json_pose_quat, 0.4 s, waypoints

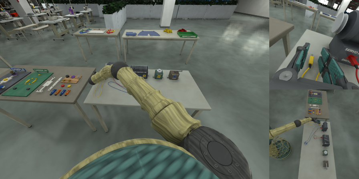R 1130 -155 914, 77 -48 -42, -53 -85 1, 37. Base. Head -30 45. Camera 121 -41 1613, 61 -35 -71, -50 -87 0
{"arm": {"position": [1.130, -0.155, 0.914], "rotation": [0.150, 0.811, -0.229, 0.517], "gripper": 0.037}, "base": [0.000, 0.000, 0.000], "head": [-0.524, 0.788]}

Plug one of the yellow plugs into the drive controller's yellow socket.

{"arm": {"position": [1.131, -0.155, 0.910]}, "head": [-0.522, 0.789]}
